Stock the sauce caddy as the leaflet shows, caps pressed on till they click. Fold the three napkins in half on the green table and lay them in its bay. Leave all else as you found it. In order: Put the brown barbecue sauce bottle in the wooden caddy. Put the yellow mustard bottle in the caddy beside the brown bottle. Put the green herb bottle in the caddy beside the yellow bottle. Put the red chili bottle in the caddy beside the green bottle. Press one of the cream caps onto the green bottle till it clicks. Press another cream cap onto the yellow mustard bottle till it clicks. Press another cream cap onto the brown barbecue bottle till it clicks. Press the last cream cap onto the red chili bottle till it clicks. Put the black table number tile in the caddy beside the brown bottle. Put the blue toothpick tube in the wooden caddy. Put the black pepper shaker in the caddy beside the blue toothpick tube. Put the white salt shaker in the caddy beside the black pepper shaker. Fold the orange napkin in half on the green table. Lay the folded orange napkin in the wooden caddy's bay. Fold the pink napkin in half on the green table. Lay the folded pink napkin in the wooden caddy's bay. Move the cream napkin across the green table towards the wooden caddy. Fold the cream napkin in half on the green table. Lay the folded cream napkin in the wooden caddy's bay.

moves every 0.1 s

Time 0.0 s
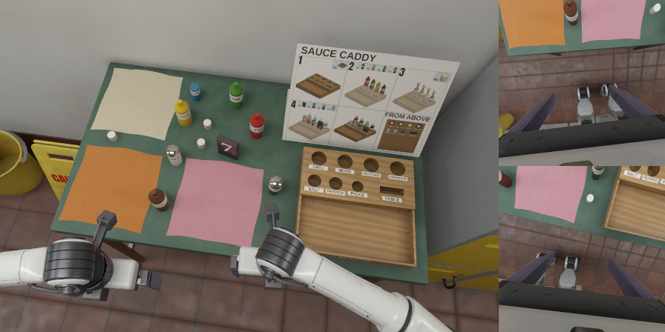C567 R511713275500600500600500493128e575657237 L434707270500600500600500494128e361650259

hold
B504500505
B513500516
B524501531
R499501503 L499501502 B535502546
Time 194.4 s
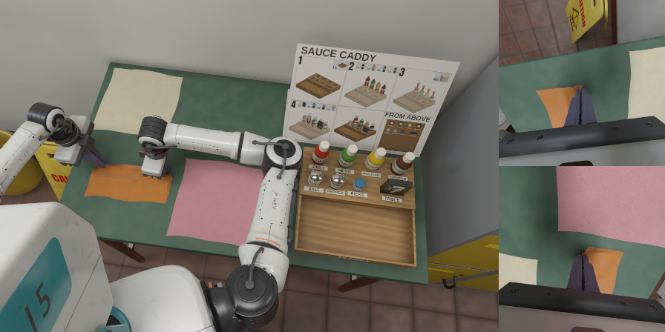C567 R435756352487599503485501401002e518692335 L391756358514599499515499599002e359679288

R499489494499499501500 L498489494
R499484495 L499484494
R499483494 L499483493499499500500
R499484492499499500500 L498483493
R499484491 L499484491
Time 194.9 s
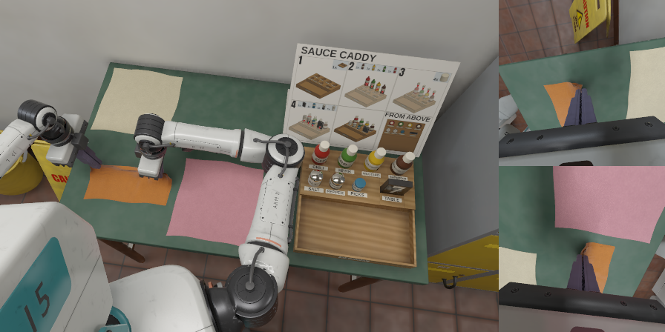C567 R435748348486599501486499401002e518689335 L390748355514599498514500599002e354674286

R498483490 L499483489
R497483487 L498483487
R498483486 L497483486499500500500
R498482486 L497483486
R498483486 L498483485
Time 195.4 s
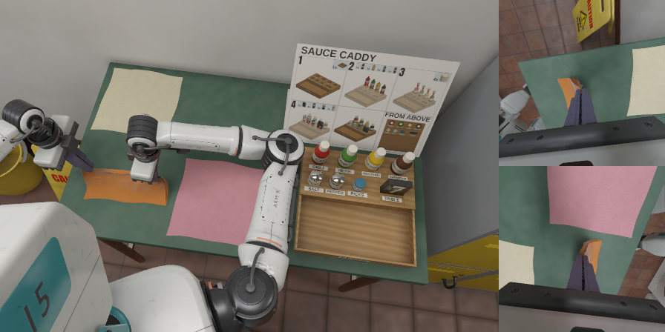C567 R434738341486599501486499401002e517685336 L389738348514599498514500599002e347669282

R497483485 L498482485
R498482485 L498482485
R498482487 L498482487
R498481489 L498481488
R498479491 L498479491
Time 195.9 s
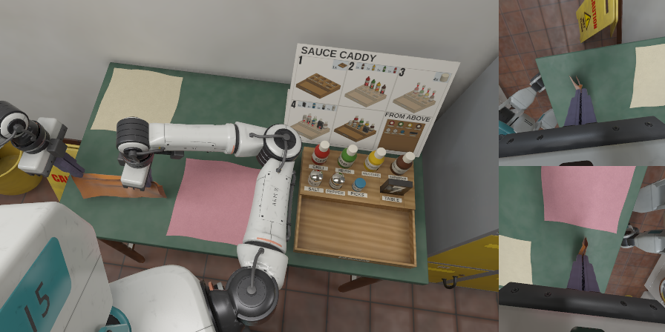C567 R433728334486599501486499401002e515680337 L388728340514599498514500599002e341663277

R499478493 L499479493
R499480495 L500480495
R500483498 L500482497
R500487499 L500487499
R500491499 L500491500
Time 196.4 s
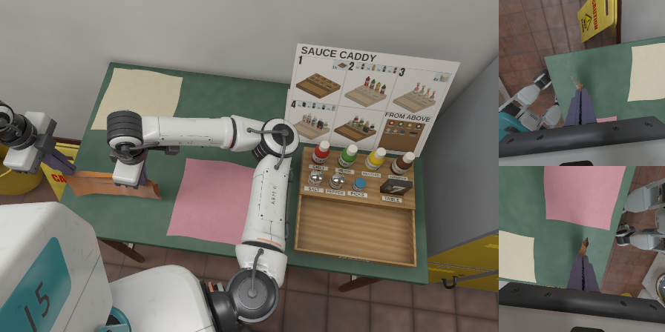C567 R432717331486599501486499401002e513675338 L387718338514599497514501599002e340659275

R500496499 L500496500
L500499500
hold
hold
hold
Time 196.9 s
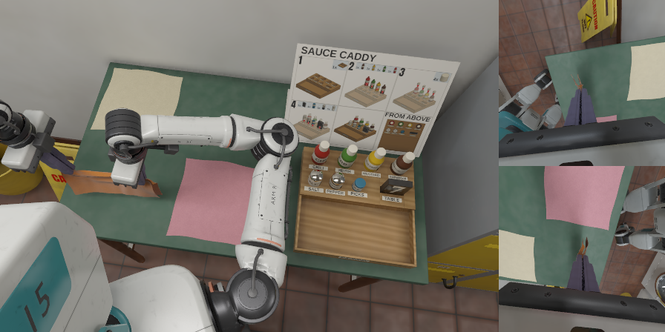C567 R432716331486599501486499401002e512675338 L387716338514599497514501599002e340658275

hold
hold
hold
hold
hold
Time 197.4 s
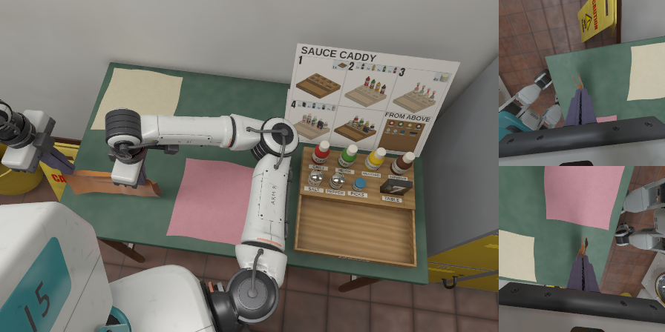C567 R432716331486599501486499401002e512675338 L387716338514599497514501599002e340658275

hold
hold
hold
hold
hold
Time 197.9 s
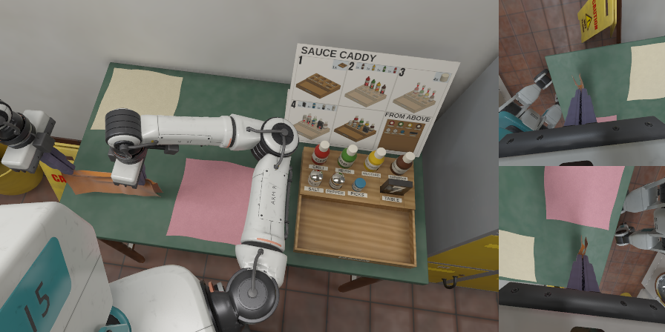C567 R432716331486599501486499401002e512675338 L387716338514599497514501599002e340658275

hold
hold
hold
B500500496
B501500487
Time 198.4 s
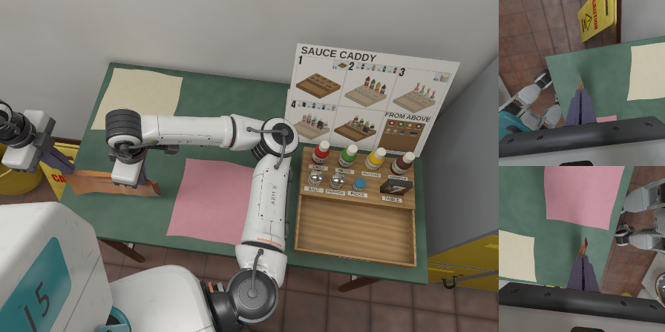C567 R433716331486599501486499401002e513675337 L388716338514599497515501599002e341658275

B502500477
B503500468
L501500500 B503500459
B504500451
R501500500 B505500444
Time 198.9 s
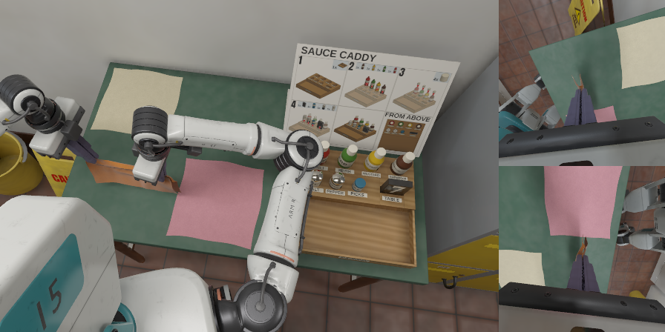C567 R447716334486599503473499404002e527675329 L403716347513599495528501596002e348658291

R501500501 L501500501 B505499438
B505499433
B506500428
B506500424
R500500500 B506500423
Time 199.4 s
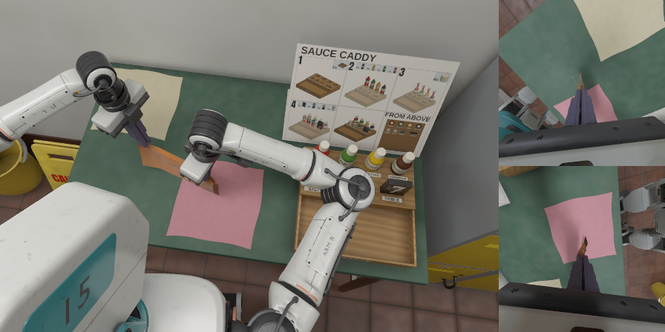C567 R475716334487599506448499415002e551675308 L436716358511599492552501585002e368658319

B507499422
B507499422
B506500424
B506500428
B506500432
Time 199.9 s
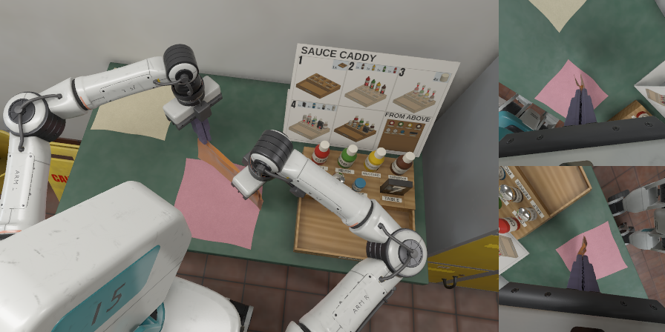C567 R504716325490599510425499434002e569675278 L474716360508599489575501566002e398658343

B505499436
B504499442
B504500450
R499500500 B504500458
L499500501 B503500466
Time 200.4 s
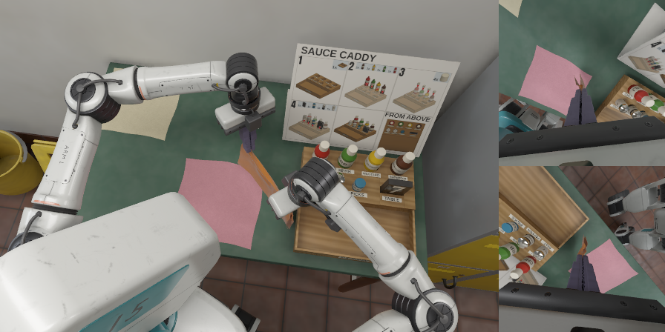C567 R523716314492599512413499451002e577675254 L501716354506599487587501549002e423658353

B502500475
L499500500 B501500485
R499500501 L498500501 B500500494
hold
hold
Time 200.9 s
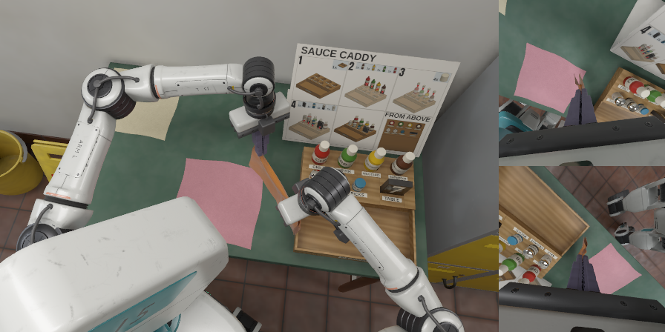C567 R527716311493599512410499456002e577675248 L507716352505599487590501544002e429658355

hold
hold
hold
hold
hold
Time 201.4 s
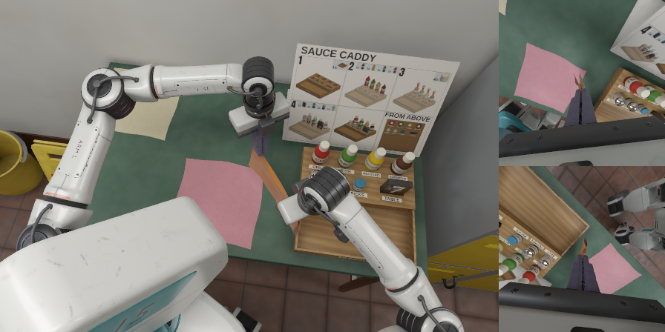C567 R527716311493599512410499456002e577675248 L507716352505599487590501544002e429658355

hold
hold
hold
hold
hold
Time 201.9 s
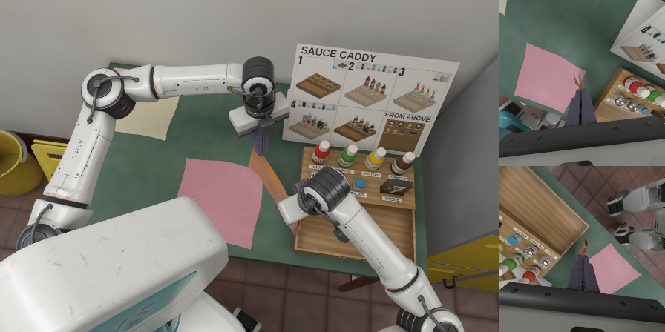C567 R527716311493599512410499456002e577675248 L507716352505599487590501544002e429658355

hold
R504500498500498500500 L502499497500498500500
R509499496500496500500 L504499493500496500500
R514498494500495500500 L506498489500495500500
R517498492500493500500 L507498487500493500500
